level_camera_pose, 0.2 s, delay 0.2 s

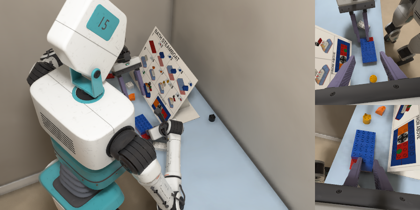R 7 1402 1112, -33 76 55, 85 0 52, 31. L -70 1278 1211, 29 83 -48, -86 0 -52, 69. Base. Camera 1433, 2 74 67, 100 -2 0
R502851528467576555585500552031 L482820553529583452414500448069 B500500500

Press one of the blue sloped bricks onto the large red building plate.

R502852528467577555585500552046 L483820553
